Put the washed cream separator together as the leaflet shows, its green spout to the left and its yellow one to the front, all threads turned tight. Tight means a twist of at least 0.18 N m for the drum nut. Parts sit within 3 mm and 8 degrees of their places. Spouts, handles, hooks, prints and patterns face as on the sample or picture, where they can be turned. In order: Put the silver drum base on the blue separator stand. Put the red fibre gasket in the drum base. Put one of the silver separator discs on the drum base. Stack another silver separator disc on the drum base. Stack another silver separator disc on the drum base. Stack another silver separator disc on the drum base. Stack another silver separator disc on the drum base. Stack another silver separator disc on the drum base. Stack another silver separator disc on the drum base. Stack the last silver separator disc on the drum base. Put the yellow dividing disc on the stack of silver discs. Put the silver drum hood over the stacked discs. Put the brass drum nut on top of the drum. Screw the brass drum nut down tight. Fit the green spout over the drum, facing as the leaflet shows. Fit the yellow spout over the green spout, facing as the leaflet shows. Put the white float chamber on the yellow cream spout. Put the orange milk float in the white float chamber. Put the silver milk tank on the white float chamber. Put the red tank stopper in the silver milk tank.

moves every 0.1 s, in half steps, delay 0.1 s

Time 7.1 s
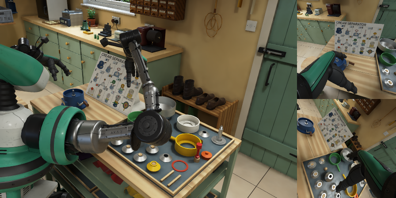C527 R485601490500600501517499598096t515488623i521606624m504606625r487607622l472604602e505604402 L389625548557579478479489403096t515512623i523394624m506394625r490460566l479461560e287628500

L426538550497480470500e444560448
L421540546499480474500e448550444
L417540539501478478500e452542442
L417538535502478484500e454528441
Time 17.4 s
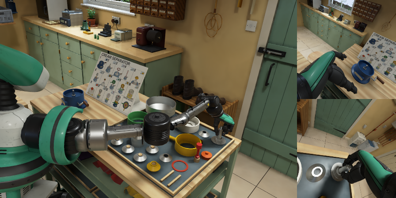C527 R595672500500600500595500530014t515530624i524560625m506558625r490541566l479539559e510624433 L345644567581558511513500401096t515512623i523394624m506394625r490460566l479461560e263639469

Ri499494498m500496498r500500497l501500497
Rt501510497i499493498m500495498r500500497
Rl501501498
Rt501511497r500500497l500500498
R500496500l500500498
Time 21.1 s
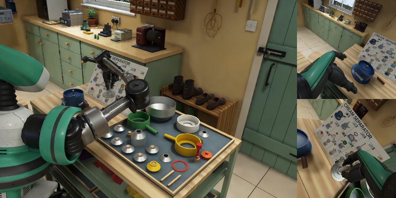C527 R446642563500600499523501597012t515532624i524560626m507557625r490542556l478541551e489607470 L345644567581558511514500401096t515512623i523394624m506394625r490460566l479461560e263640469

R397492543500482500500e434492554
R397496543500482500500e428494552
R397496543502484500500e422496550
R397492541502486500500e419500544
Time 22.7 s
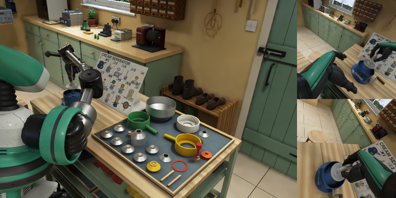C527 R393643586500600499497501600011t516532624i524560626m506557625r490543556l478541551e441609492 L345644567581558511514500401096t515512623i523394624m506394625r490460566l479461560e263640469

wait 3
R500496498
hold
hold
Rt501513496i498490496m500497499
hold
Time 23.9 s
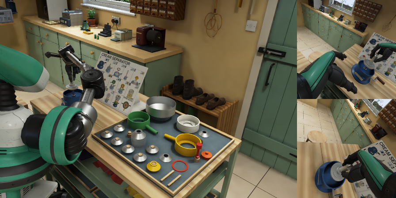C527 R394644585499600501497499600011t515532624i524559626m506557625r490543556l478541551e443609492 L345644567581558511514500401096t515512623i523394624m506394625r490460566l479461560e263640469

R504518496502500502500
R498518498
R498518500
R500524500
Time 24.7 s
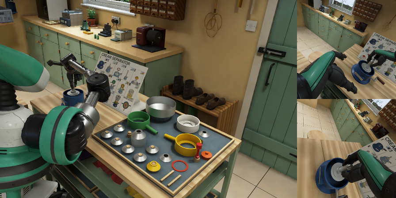C527 R394655585498600503497497600011t515532624i524560626m506557625r490543556l478541551e449613492 L345644567581558511514500401096t515512623i523394624m506394625r490460566l479461560e263640469

Rt500499500i500501500m500501500
Rt500499500i500501500m500502500
R500498500t500498500i500502500m500502500
Rt500498500i500502500m500503500
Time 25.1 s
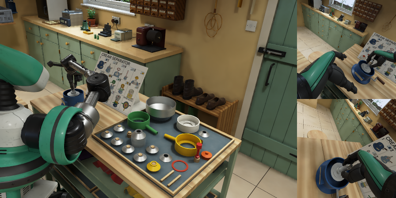C527 R394655585498600503497497600016t515530624i524562626m506559625r490543556l478541551e449613492 L345644567581558511514500401096t515512623i523394624m506394625r490460566l479461560e263640469

Rt500495500i500506500m500507500r500499501l500499501
Rt500493500i500508500m500510500r500499502l501498503
Rt500495500r500498506l501498505
Rr500499504
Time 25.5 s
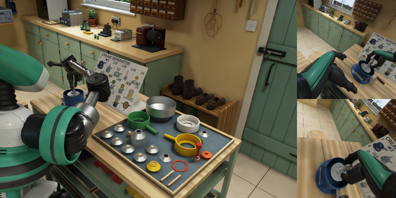C527 R394655585498600503497497600029t515524624i524569626m506567625r490542558l478540553e449613492 L345644567581558511514500401096t515512623i523394624m506394625r490460566l479461560e263640469

hold
Rr500498503l500501503
Rr500498503
Rr500499503l500500503
Rr500500502
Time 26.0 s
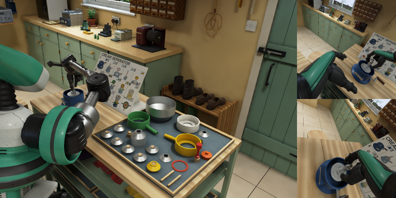C527 R394656585498600503497497600032t515523624i524570626m506570625r490539563l478540558e449613492 L345644567581558511514500401096t515512623i523394624m506394625r490460566l479461560e263640469

hold
Rr500501501
R500494498r500501501
R500474500
R502448498t500498500i499502499m501503500
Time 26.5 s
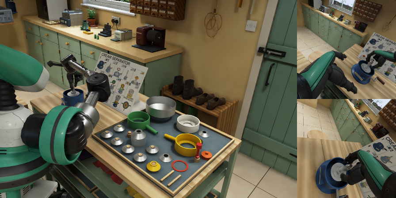C527 R394655585498600503497497600032t515523624i524570626m506570625r490540566l478539559e449613492 L345644567581558511514500401096t515512623i523394624m506394625r490460566l479461560e263640469

R512426488t500492500i499508499m501509500
R527416477t500487500i500513500m500514500
R551436456500498498500t500483500i500516500m500516500
R570464436t500486500i500513500m500513500e597474465
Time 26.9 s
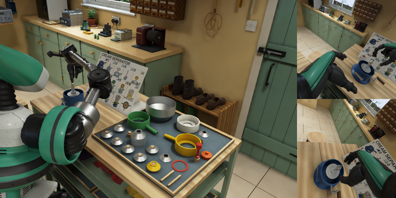C527 R398639582498600503497497600053t515514624i524581625m506581625r490540566l478539559e451607490 L345644567581558511514500401096t515512623i523394624m506394625r490460566l479461560e263640469

R582490429498498500500
R582506427
R580514426498496500500
R580520426
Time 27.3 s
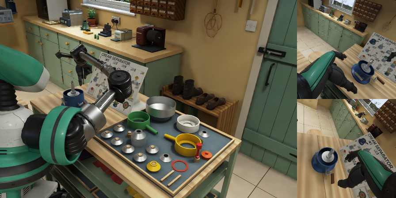C527 R415637567498600503495496600074t515502624i524591625m507591625r490540566l478539559e473605482 L345644567581558511514500401096t515512623i523394624m506394625r490460566l479461560e263640469

R582522427496496500500e586516433
R582522427496496500500e578514426
R580522428498496500500
R580524428
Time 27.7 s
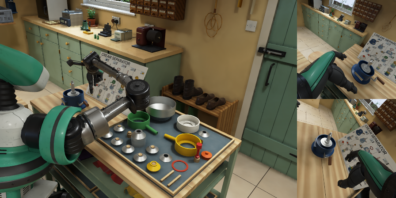C527 R434642549499600503492497600074t515502624i524591625m507591625r490540566l478539559e496609463 L345644567581558511514500401096t515512623i523394624m506394625r490460566l479461560e263639469

R580522428498496500500
R580522428
R580522426496496498500
R580522426496496498500
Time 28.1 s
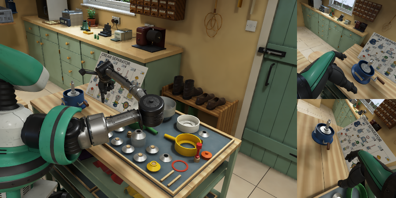C527 R451647534499600503490497599074t515502624i524591625m507591625r490540566l478539559e507616443 L345644567581558511514500401096t515512623i523394624m506394625r490460566l479461560e263639469

R580522428498496500500
R578522428498496500500
R578520428498496500500
R580520430498496500500
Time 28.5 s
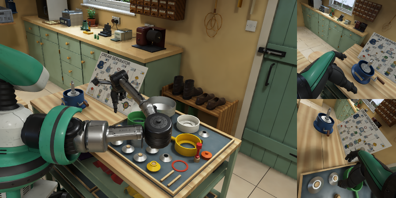C527 R469651518499600502487498599074t515502624i524591625m507591625r490540566l478539559e511623420 L345644567581558511514500401096t515512623i523394624m506394625r490460566l479461560e263639469

R580520430498496500500e493528400
R578520430498496500500e485530405
R578520430498496500500e479530411
R580518430498496500500e474530419
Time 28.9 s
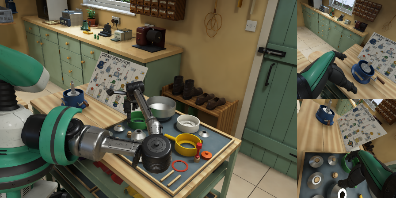C527 R484656504499600501484498599074t515502624i524591625m507591625r490540566l478539559e509627403 L345645567581558511514500401096t515512623i523394624m506394625r490460566l479461560e263640469

R580518430498496500500
R580520430498496498500
R580520430498496498500
R580520430e468524449
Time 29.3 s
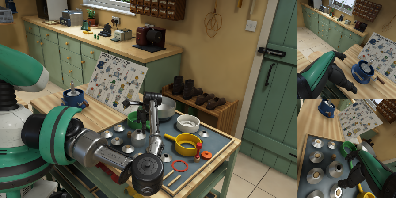C527 R503660487500600501481499598074t515502624i524591625m507591625r490540566l478539559e500634383 L345644567581558511514500401096t515512623i523394624m506394625r490460566l479461560e263640469

R580520430500496500500e469524459
R580518430e473518465
R580518430498498498500e477512473
R578520430498498498500e483510479
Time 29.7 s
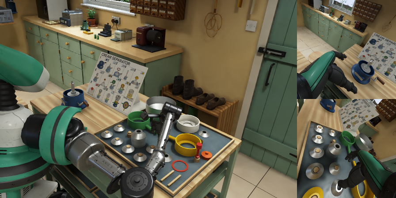C527 R518664473499600501479499598074t515502624i524591625m507591625r490540566l478539559e495638377 L345644567581558511514500401096t515512623i523394624m506394625r490460566l479461560e263640469

R580522430498496500500e486508486
R578524432e492508494
R570530440
R558536448500498498500
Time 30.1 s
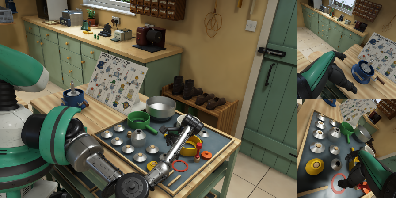C527 R534669458499600500477500597074t515502624i524591625m507591625r490540566l478539559e492640374 L345644567581558511514500401096t515512623i523394624m506394625r490460566l479461560e263640469

R537534465
R518528485
R506516496
R502506500
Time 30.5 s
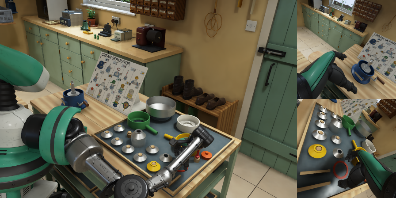C527 R541676452500600500477500597074t515502624i524591625m507591625r490540566l478539559e491641373 L345644567581558511514500401096t515512623i523394624m506394625r490460566l479461560e263640469

hold
hold
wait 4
R498508508
R496518514
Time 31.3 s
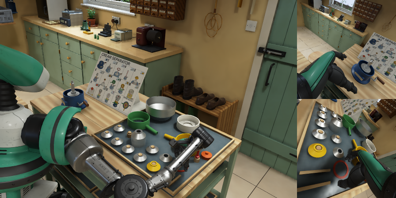C527 R541677452500600500477500597074t515502624i524591625m507591625r490540566l478539559e491641373 L345644567581558511514500401096t515512623i523394624m506394625r490460566l479461560e263640469

R496520510
R498518504
R500516500
R500514500
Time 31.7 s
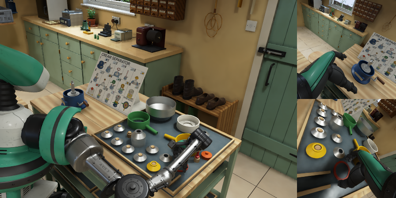C527 R541681454500600500477500597074t515502624i524591625m507591625r490540566l478539559e492641373 L345644567581558511514500401096t515512623i523394624m506394625r490460566l479461560e263640469

R500508500
hold
R500504498498500502500
Rt500503500i500497500m500497500
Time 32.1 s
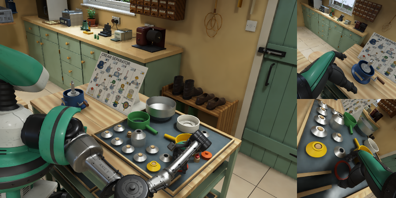C527 R541682454500600501477499597074t515502624i524591625m506591625r490540566l478539559e491641373 L345644567581558511514500401096t515512623i523394624m506394625r490460566l479461560e263640469

Rt500505500i500494500m500495500
Rt500505500
Rt500505500i500495500m500495501
Rt500505500i500495500m500495501
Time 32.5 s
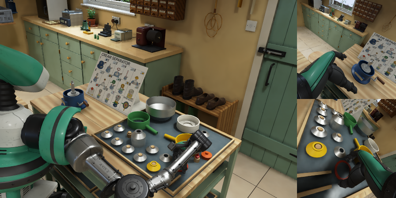C527 R541682454500600500477500597067t515505624i524586625m506588625r490540566l478539559e492641373 L345644567581558511514500401096t515512623i523394624m506394625r490460566l479461560e263640469

Rt500505500i500495500
Rt500499500i500501500m500495500
Rt500499500i500501500m500495500
Rm500495500
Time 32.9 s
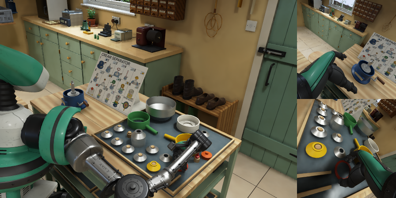C527 R541682454500600501477499597064t515506624i524584625m506586625r490540566l478539559e492641373 L345644567581558511514500401096t515512623i523394624m506394625r490460566l479461560e263640469

Rm500495500
Rm500495500
Rm500495500
Rt501509500i500496500m500497500r500500499
Rr500500498l501500499
Rt500509500i500496500m500497500l501500498
Rt500509500i500495500m500495500r500501498
Rt500509500i499495500m500494500
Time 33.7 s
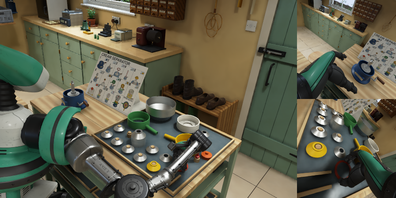C527 R541682454500600500477500597057t515510624i524582625m506583625r490540564l479539558e492641373 L345644567581558511514500401096t515512623i523394624m506394625r490460566l479461560e263640469

Rt501510499i499494499m500494499r500501498l500500499
Rt501511499i499494500m500493499
Rt501512499i500495500l500501499
Rt501513499i500495500m500493499r500500499l500501499
Rt501514499m500492499
Rt501516498i500494499r500500499l500500499
R500504498
R500494498t501518498i499493499m499491498r500500499
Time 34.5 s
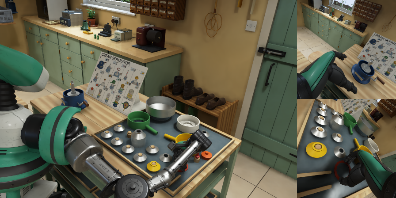C527 R541682454500600500477500597053t515512624i524578625m507581625r490541561l478540555e492641373 L345644567581558511514500401096t515512623i523394624m506394625r490460566l479461560e263640469

R500482498500500500500t501519497i499492499m499490498l500500499
R498470500t501520497r500500499
R494460504t501522497i499491499m500489498e504498504
R482446515e506500506
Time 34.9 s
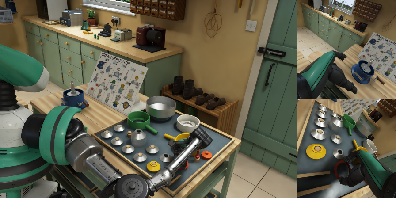C527 R540676454500600500477500597053t515512624i523579625m506581625r490541560l478540554e492641373 L345644567581558511514500401096t515512623i523394624m506394625r490460566l479461560e263640469

R467438529t501524496i499489499m500488497r500501499l501500499
R451444542
R440452552t502526495i499488498m500486496l500501499
R436464554
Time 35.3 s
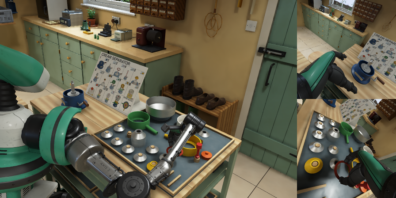C527 R531664463500600500477500597053t515513625i524579626m506581626r490542559l479540554e494639375 L345644567581558511514500401096t515512623i523394624m506394625r490460566l479461560e263640469

R434472556t502528494i499487498m500485496r499500499
R434478558t502529494l500500499
R432482560t503531494i499486498m500484496r500500499e521494525
R430482560t503532493e521494529
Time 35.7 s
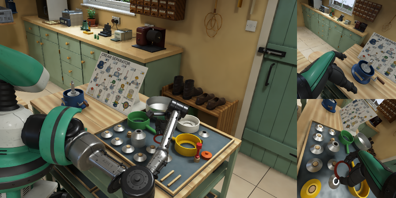C527 R517659476500600500477500597052t515513625i524578625m506581625r490542558l478541553e497636379 L345644567581558511514500401096t515512623i523394624m506394625r490460566l479461560e263640469

R432484558t503533492i498485497m500483495r500501499e523488533
R432486558e525486539
R432484560t503535491i498484497m499482495r500501499
R432484560500500500500
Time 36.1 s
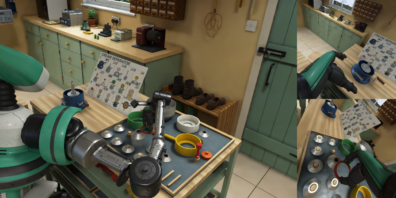C527 R502655489500600500477500597052t515513625i524578626m506581625r490543557l478541552e503633387 L345645567581558511514500401096t515512623i523394624m506394625r490460566l479461560e263640469

R432484558t503537490i498483497m500481495r500500499l500501499
R432484558t503538489i498482496m500480494
R432484558
R432484560
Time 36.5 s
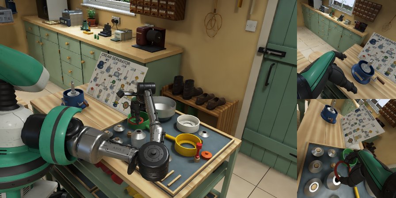C527 R487652502500600500477500597052t514513625i524578626m506581626r490543557l478542551e508628400 L345644567581558511514500401096t515512623i523394624m506394625r490460566l479461560e263640469

R432484560
R432486560
R432486558
R432484558
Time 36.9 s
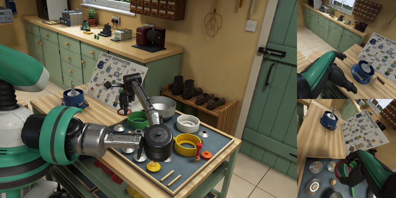C527 R475649514500600500477500597052t514513625i524578626m506581626r490543557l478542551e511624413 L345644567581558511514500401096t515512623i523394624m506394625r490460566l479461560e263640469

R434484560
R434484560e491472586
R432484560e485466584
R432482558e477468581
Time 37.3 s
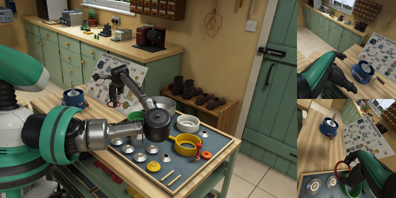C527 R460646527500600500477500597052t514513625i524578626m506581626r490543557l478542551e510619432 L345644567581558511514500401096t515512623i523394624m506394625r490460566l479461560e263640469

R432484558e471478581
R432484560e465480583
R432486560e459480581
R432484560e456478575
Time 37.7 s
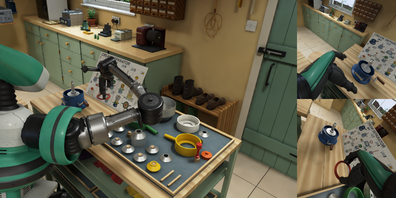C527 R443642542500600500477500597052t514513625i524578626m506581626r490543557l478542551e502612454 L345644567581558511514500401096t515512623i523394624m506394625r490460566l479461560e263640469

R432484558e450480572
R432484558e446482568
R434484560e440480566
R432482560
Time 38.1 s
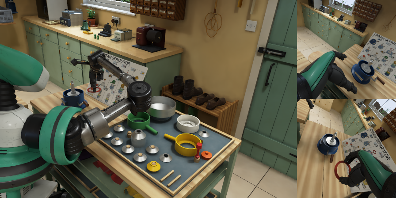C527 R429639555500600500476500597052t514513625i524578626m506581626r490543557l478542551e490608469 L345644567581558511514500401096t515512623i523394624m506394625r490460566l479461560e263640469

R432484560
R432484560
R432486560502500498500
R432488560
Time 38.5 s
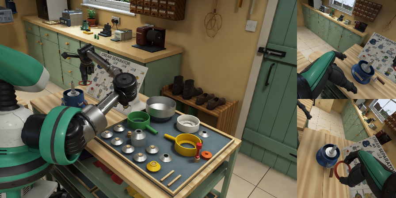C527 R414635568500600499477501597052t514513625i524578626m506581626r490543557l478542551e474606481 L345644567581558511514500401096t515512623i523394624m506394625r490460566l479461560e263640469

R432490560e411490539
R432498562e403494535
R434510560
R446538548
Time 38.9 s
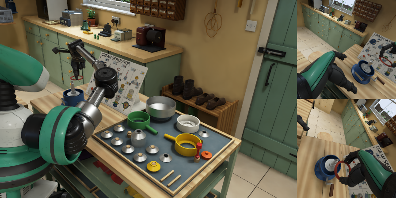C527 R401635579500600499476501597052t514513625i524578626m506581626r490543557l478542551e458604488 L345644567581558511514500401096t515512623i523394624m506394625r490460566l479461560e263640469

R463562535
R483576519
R496578506
R502564500
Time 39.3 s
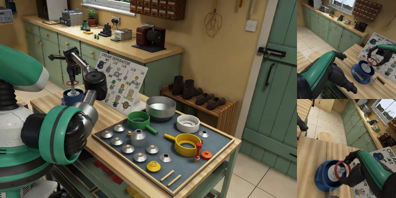C527 R394649586501600500476500597052t514513625i524578625m506581626r490543557l478542551e446611492 L345645567581558511514500401096t515512623i523394624m506394625r490460566l479461560e263640469

R502544498
R500520498500500502500
R500506500
hold
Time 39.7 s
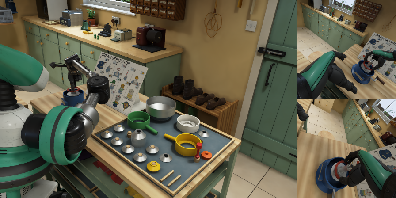C527 R394657586500600500477500597052t514513625i524578626m506581626r490543557l478542551e449616493 L345644567581558511514500401096t515512623i523394624m506394625r490460566l479461560e263639469

hold
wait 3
R500512498502500500500e506498500
R498524498504500502500e512504500
R498524498e510508500
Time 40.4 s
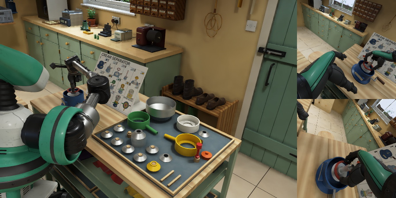C527 R394658586500600501477499597052t514513625i524578625m506581626r490543557l478542551e449616493 L345645567581558511514500401096t515512623i523394624m506394625r490460566l479461560e263640469

R498518498
R500516498
R500514500t504537491r500501499
Rt503527495i498490499m500487497r500500501l501499501
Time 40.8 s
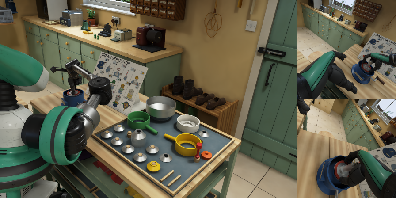C527 R394663586499600502476498597052t514513625i524578625m506581626r490543557l478542551e451617493 L345644567581558511514500401096t515512623i523394624m506394625r490460566l479461560e263640469

Rt502506499i499503500m500501499r500500504l500499503
Rt501490500i500513500m500510500r500496507l501497505
Rt501487500i500514500m500511500r500498507l501498506
Rt500486500m500510500
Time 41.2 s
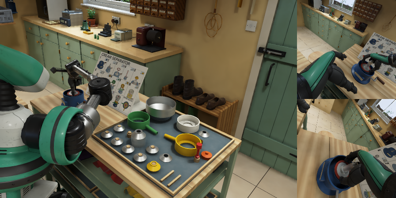C527 R394663586499600502477498597062t515510625i524586626m506587625r490540562l478539555e451618493 L345644567581558511514500401096t515512623i523394624m506394625r490460566l479461560e263640469

Rt500494500i500503500m500503500r500500502l500500503
Rt500499500r500500502
hold
R500500498
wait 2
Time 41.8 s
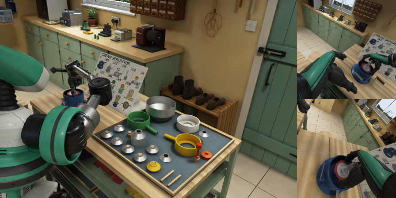C527 R394663586499600502477498597077t515501625i524592626m506592625r490540566l478539559e451618493 L345644567581558511514500401096t515512623i523394624m506394625r490460566l479461560e263640469

hold
R502474500
R502446500
R500420500
R502406494500498500500t500502500i500499500m500497500
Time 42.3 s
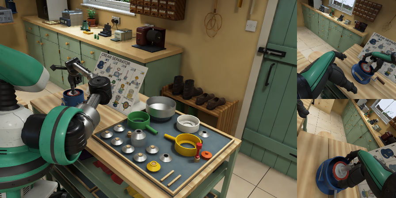C527 R394658586499600502477498597077t515501625i524592626m506592625r490540566l478539559e450616492 L345644567581558511514500401096t515512623i523394624m506394625r490460566l479461560e263640469

R517412477500490500500t500504500i500497500m500495500e522456487
R535430453500482500500m500495500e563464478
R554462434500476500500t500504500i500497500m500496500
R563494420498470500500t500504500i500497500
